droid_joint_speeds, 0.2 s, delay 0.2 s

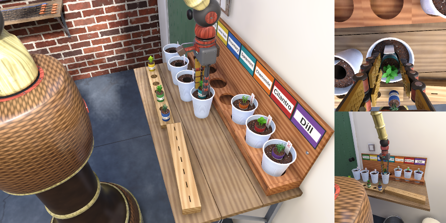R joints 17 32 33 83 0 33 -1, 608 -173 143, 0 0 -100, -28 -96 0, 32. Torso joints 419. Base. Camera 168 -741 722, 32 64 -70, 86 -50 -6

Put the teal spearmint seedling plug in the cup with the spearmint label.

[-0.01, 0.06, 0.00, -0.04, 0.00, 0.00, -0.04, 0.71, 0.000, 0.000, 0.000, 0.00]
